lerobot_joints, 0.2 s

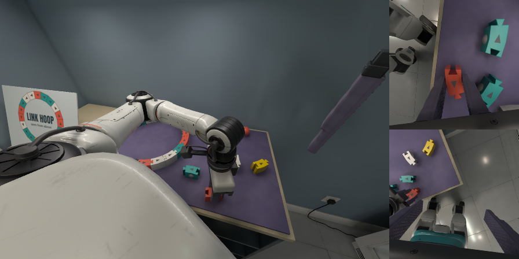R joints 135 18 -98 90 -47 97 -108, 371 -42 336, 0 0 -100, 0 -100 0, 128. L joints 72 47 -77 134 -99 98 -136, 311 158 50, 0 0 -100, 66 75 0, 32. Torso joints 390. Base. Head 46 40. Camera 129 61 488, 53 55 -64, 72 -70 0
{"right_j1.pos": 135.1, "right_j2.pos": 18.2, "right_j3.pos": -97.7, "right_j4.pos": 90.4, "right_j5.pos": -47.3, "right_j6.pos": 96.8, "right_j7.pos": -108.1, "right_grip.pos": 100, "left_j1.pos": 72.1, "left_j2.pos": 46.7, "left_j3.pos": -77.0, "left_j4.pos": 133.9, "left_j5.pos": -98.8, "left_j6.pos": 98.2, "left_j7.pos": -136.4, "left_grip.pos": 25, "t1.pos": 389.8, "forward.pos": 0.0, "left.pos": 0.0, "turn_left.pos": 0.0, "pan.pos": 45.9, "tilt.pos": 40.1}

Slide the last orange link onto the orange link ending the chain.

{"right_j1.pos": 135.1, "right_j2.pos": 18.2, "right_j3.pos": -97.7, "right_j4.pos": 90.4, "right_j5.pos": -47.3, "right_j6.pos": 96.7, "right_j7.pos": -108.1, "right_grip.pos": 100, "left_j1.pos": 73.6, "left_j2.pos": 46.5, "left_j3.pos": -75.6, "left_j4.pos": 134.1, "left_j5.pos": -96.4, "left_j6.pos": 99.4, "left_j7.pos": -135.9, "left_grip.pos": 16, "t1.pos": 389.9, "forward.pos": 0.0, "left.pos": 0.0, "turn_left.pos": 0.0, "pan.pos": 45.8, "tilt.pos": 40.1}
